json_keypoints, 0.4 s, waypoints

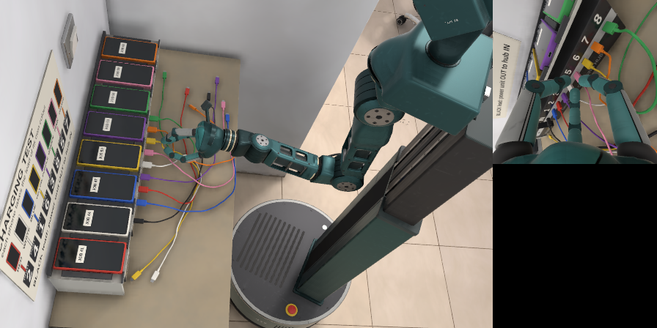R 505 144 98, 83 33 -45, -42 -16 -89, 15, tips 0 -16 152, 14 8 153, -14 8 153. Base. Camera 205 733 1228, 7 -49 -87, -89 -41 17
{"arm": {"points": [405.0, 105.2, 152.2, 512.3, 147.1, 114.2, 497.6, 141.4, 82.7], "thumb": [0.0, -16.0, 152.5], "index": [13.8, 8.0, 152.5], "middle": [-13.6, 7.9, 152.8]}, "base": [0.0, 0.0, 0.000]}

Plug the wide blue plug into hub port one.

{"arm": {"points": [438.7, 89.0, 144.3, 541.2, 131.9, 96.0, 524.5, 125.0, 66.7], "thumb": [0.0, -15.6, 152.4], "index": [14.2, 7.6, 152.5], "middle": [-13.1, 7.4, 152.0]}, "base": [0.2, 0.0, 0.001]}
